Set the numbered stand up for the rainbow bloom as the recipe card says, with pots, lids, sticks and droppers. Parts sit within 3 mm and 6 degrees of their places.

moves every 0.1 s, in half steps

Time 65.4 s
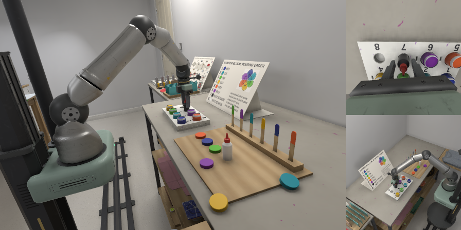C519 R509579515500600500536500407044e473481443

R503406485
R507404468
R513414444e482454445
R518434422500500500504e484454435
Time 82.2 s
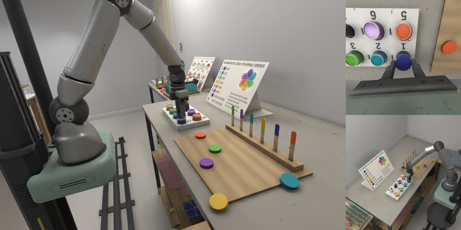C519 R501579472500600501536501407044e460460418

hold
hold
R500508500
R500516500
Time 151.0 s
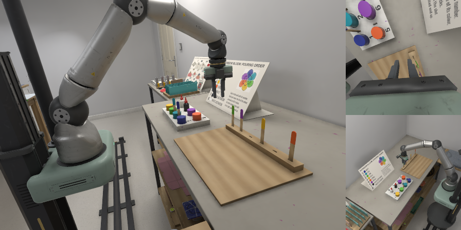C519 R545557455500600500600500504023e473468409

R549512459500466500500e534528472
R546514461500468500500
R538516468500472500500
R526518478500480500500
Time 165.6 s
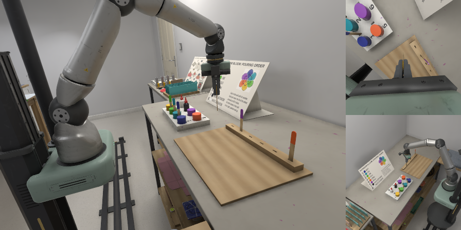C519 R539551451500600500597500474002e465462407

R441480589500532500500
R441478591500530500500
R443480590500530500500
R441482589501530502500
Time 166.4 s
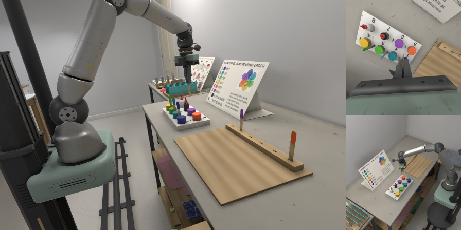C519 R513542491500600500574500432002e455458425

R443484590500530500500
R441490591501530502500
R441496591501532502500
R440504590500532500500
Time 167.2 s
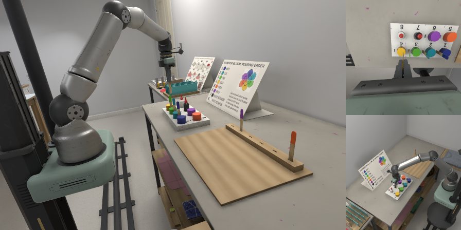C519 R488547530500600499536499407002e451467448

R462576561502520499500
R474584540503514500500
R484582524501508502500
R492564512500504500500
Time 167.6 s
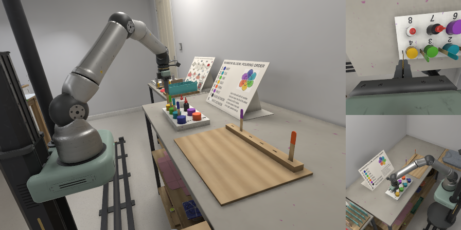C519 R483565538500600500527500404002e451474458

R497542505
R500520500
hold
hold
R499500498
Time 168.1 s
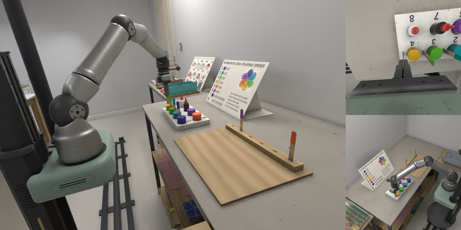C519 R483569538500600500527500404002e452476460

hold
R500500500
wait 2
R500506500
R500514503497500500500
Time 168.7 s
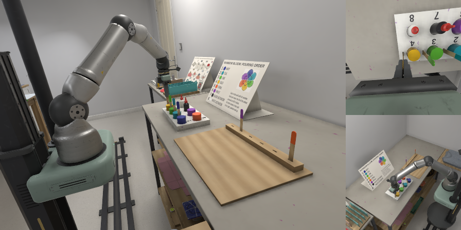C519 R483570538500600500527499404002e452476460

R498520504
R498522504
R498520504e507510505
R498518504e508510504
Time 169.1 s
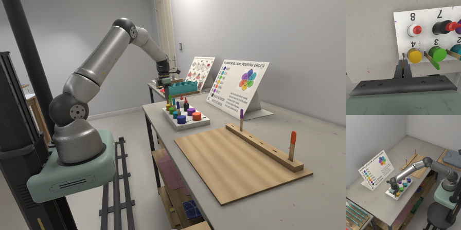C519 R482574539501600498527497404002e452479462

R498512504e504506502
Re503502500
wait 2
R500500500500500500500
hold
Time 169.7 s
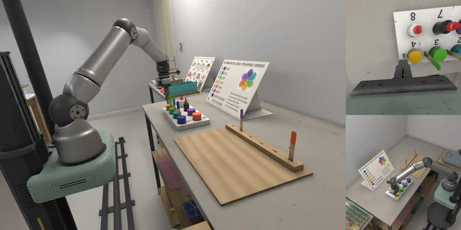C519 R482574539501600497527497404002e453480463

hold
hold
R500500503500500500518
hold
hold
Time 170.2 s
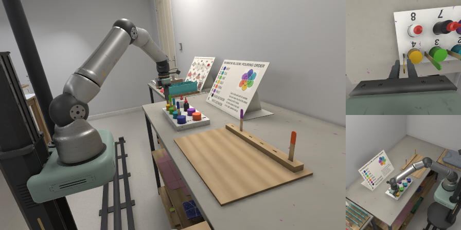C519 R482574539501600497527497404020e453480463

hold
R500490500
R500464500503500500500
R502434499
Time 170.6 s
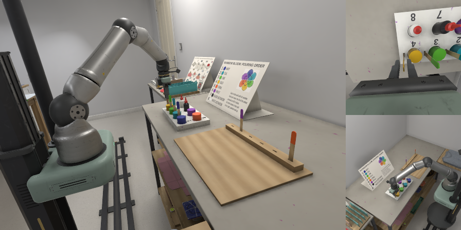C519 R482571539501600498527498404020e452478462

R504410492500498500500
R513406478498494501503
R528420453500486500500
R543442430500480500500
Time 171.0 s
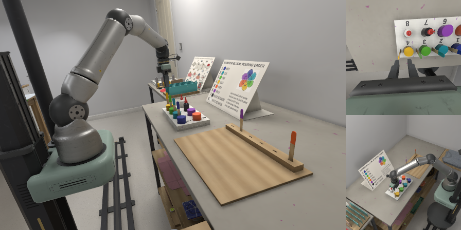C519 R486552534501600499532498405023e450470454

R550464416498478501500
R553482411498476501500
R556496408498474501500
R555504407500474500500
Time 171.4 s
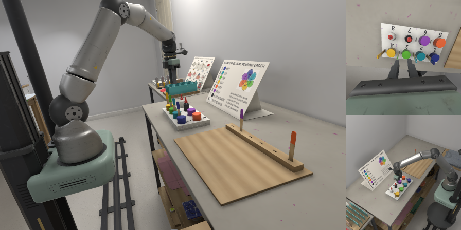C519 R497547514501600498549498413023e452463440

R556508408500474500500
R556508408500474500500
R556508408498474501500
R555508407498474501500
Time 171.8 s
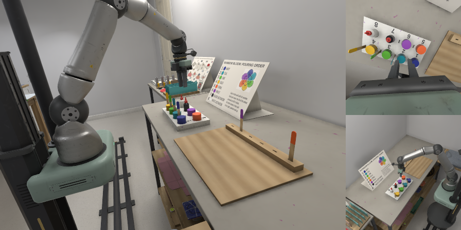C519 R509549494501600499565499424023e454459429

R553508408500474500500
R556508408500474500500
R555508407500474500500
R556508408500474500500
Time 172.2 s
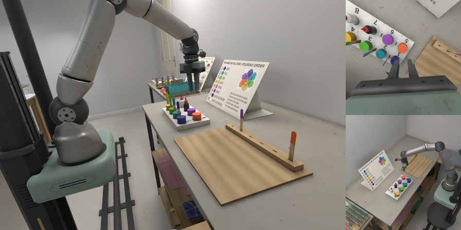C519 R521551473501600499579499439023e456458419

R555508410498476501500e521504456
R556508408498476501500
R555508407500474500500
R553508408500474500500
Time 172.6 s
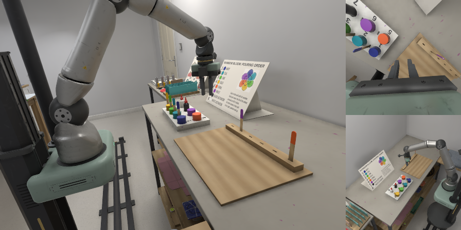C519 R532552452500600499589500455023e461459410

R556508408500474500500
R558508407500474500500
R555508407500474500500
R555508410500474500500
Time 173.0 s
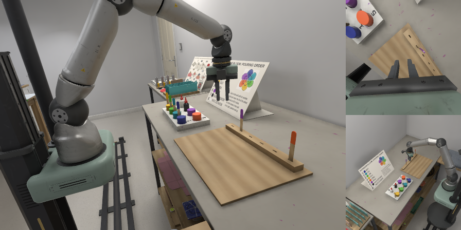C519 R544554432500600500597500474023e466462401

R556508408500474500500
R556508408500474500500
R555508407499474498500
R553508408499474498500
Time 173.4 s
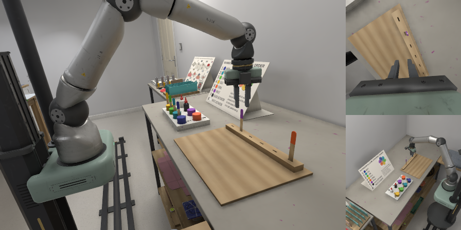C519 R556556411500600500600500494023e473468392

R555508410500474500500
R556510408500474500500
R555510407500474500500
R553508411500476500500
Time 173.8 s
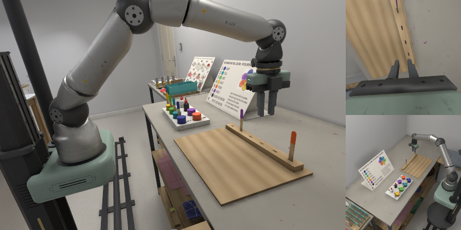C519 R568558391499600500599501514023e481478383

R551512418500478500500
R541514431500482497500
R528516453500488497500
R515514474499492498500
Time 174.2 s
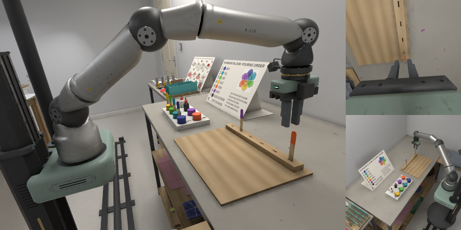C519 R577561376500600501596500528023e487489377

R508508491
R503502497
R500500500500500500500
R500500500
hold
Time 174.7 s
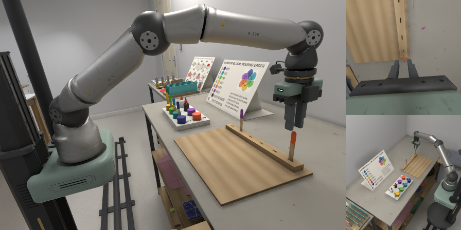C519 R578562374500600500596500530023e488490377

hold
hold
R500520500
R500538500
R500548500
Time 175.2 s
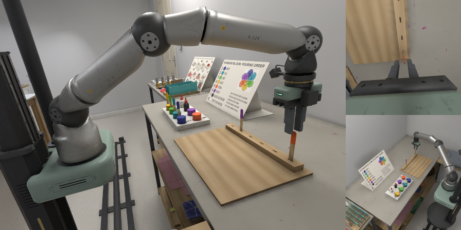C519 R578566374500600500596500530023e489491377

R500546500
R500538500
R500526500
R499516498
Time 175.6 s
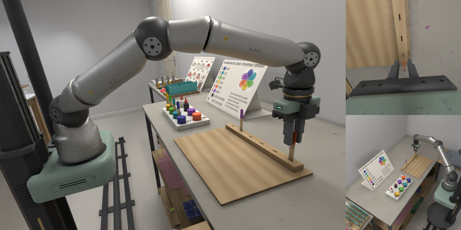C519 R578574374500600500596500530023e490494376

R500512500
hold
R500502500
R500500500500500500477
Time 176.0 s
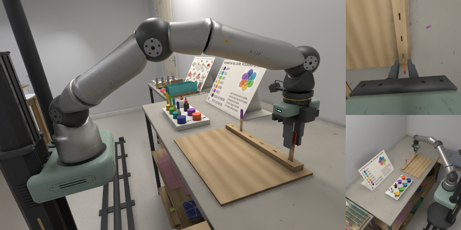C519 R578576374500600500596500530023e490494376

hold
hold
hold
hold
hold
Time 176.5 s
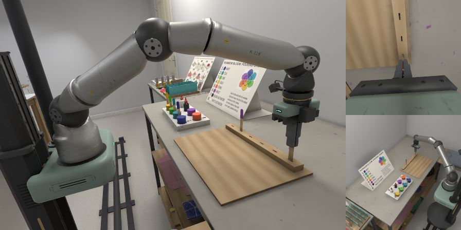C519 R578576374500600500596500530002e490494376

R500474500
R495448507500502500500
R480442535500514500500
R464454567500528500500e468442521
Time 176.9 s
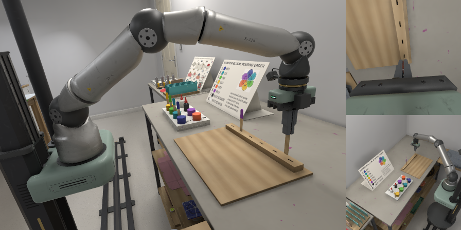C519 R575566380500600500598500522002e487489378

R455468583500534500500
R450480587501536502500
R450486589501536502500
R450486589500538500500
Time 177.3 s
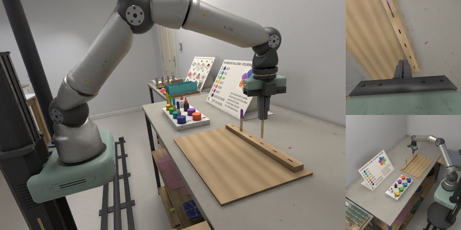C519 R565561399500600500600500495002e480476385

R450484589500538500500
R450486589501536502500
R450486589501536502500
R451486588500536500500
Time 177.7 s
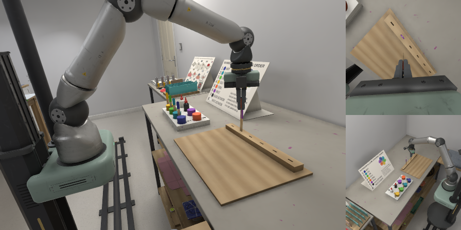C519 R554558419501600500594500467002e473468395

R450486589498536501500
R450486589500538503500
R451486588501538502500
R451486588500536500500
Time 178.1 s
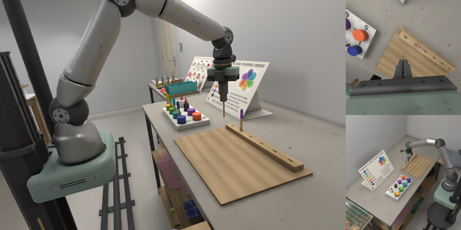C519 R543555439500600500581500442002e467462405

R451486588500536500500
R451486591500538500500
R450488589500538500500
R450488589500536500500
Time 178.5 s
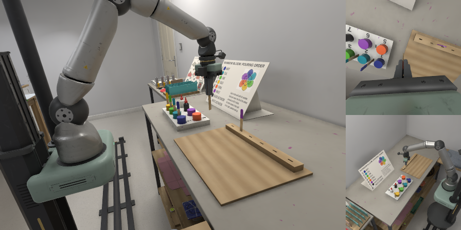C519 R532552459500600499561499421002e461460415

R450494589501536502500
R450504589501536502500
R453522587500536500500
R456538581500534500500
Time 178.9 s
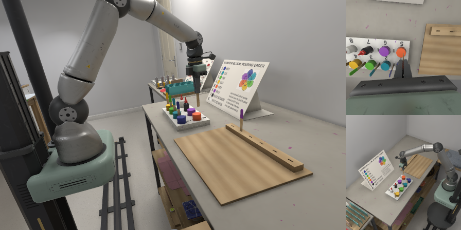C519 R522555478500600500538500407002e458460424

R466556562502526499500
R477566541502518499500
R488558520
R495540510
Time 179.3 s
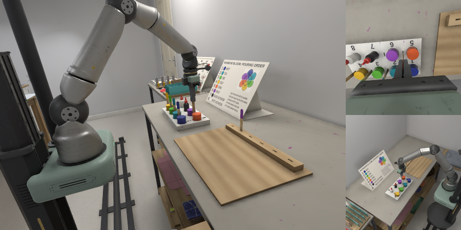C519 R518568486500600500527500404002e460464431

R498520501
R500506500500502500500
hold
hold
hold
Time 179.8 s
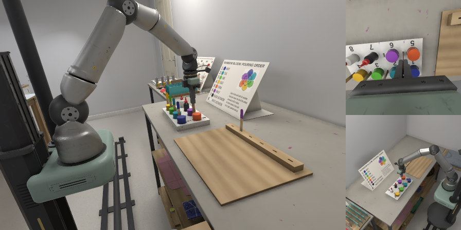C519 R518569486500600500526500403002e461465432

R500506500497500500500
R500514503494500500500
R498520504
R500520503
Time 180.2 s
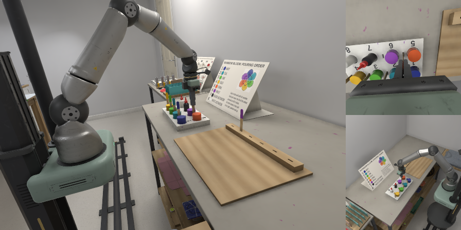C519 R517572487500600497526497404002e462466434

R500520503
R500520503
R500512503
hold
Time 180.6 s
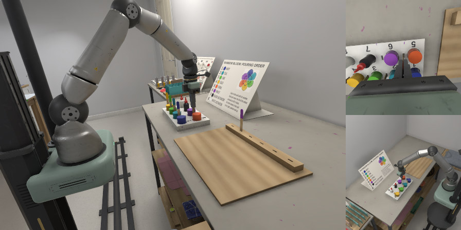C519 R517575487501600497526497404002e463467435

hold
R500500500500500500500
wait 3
R501502502500500500518
hold
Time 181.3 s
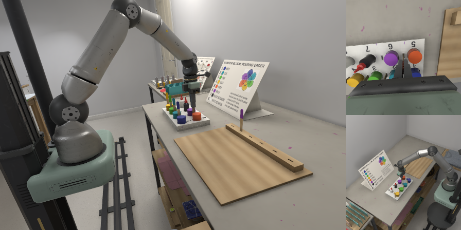C519 R518575487500600497526497404016e463467435

R500500500
hold
R500488500
R498464501503500500500
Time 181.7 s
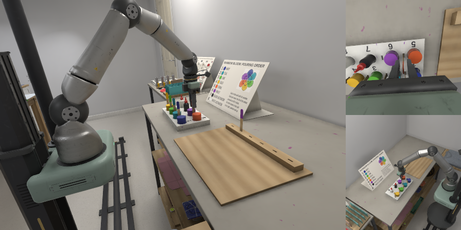C519 R518574487500600497526497404020e463467435

R500434500503498500500
R505412493500492500500
R514410483498486501500
R524426469498476501500
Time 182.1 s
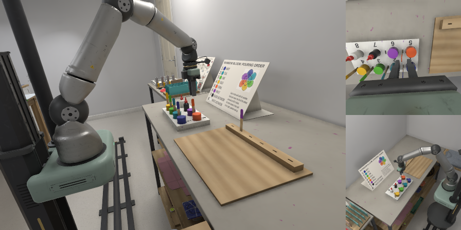C519 R519557485501600498532498405020e458462430

R533450459501466502503
R535468455501462502500
R535482455500462500500
R535490458500464500500
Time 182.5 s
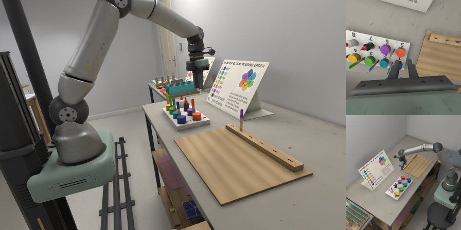C519 R526549476501600498556498417023e459460424

R536494456500464500500
R535498455498462501500
R534502456498462501500
R535506455501464502500
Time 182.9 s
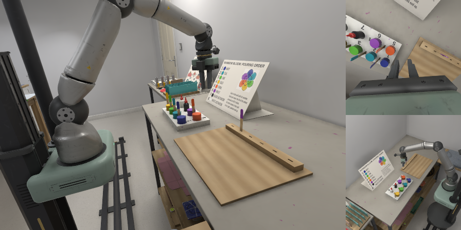C519 R534548466500600498577499437023e462461419

R535506455501464502500
R536506456500464500500
R535506458500464500500
R535506455500462500500
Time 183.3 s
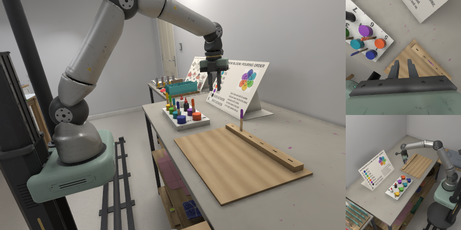C519 R541549456500600499592500460023e467463414

R535506455500462500500
R534506456500464500500
R535506458500464500500
R536506456502464499500
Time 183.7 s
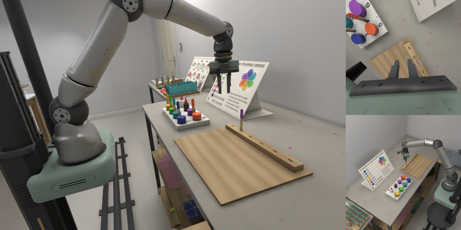C519 R549550446500600499599500488023e471466408

R535508455502464499500
R534512456500462500500
R535520458500464500500
R532532460501468502500
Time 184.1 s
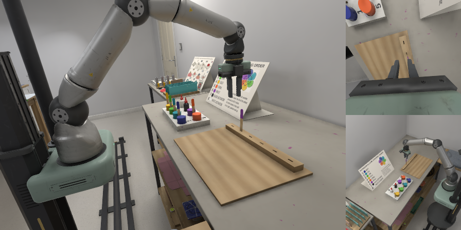C519 R556553436500600500599500516023e476470403

R525538468500474500500
R514538483500484500500
R505530493500494500500
R502516496
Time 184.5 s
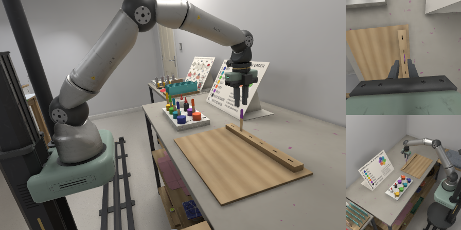C519 R560561432500600500596500529023e480474400

hold
R500500500
hold
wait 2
R500520500
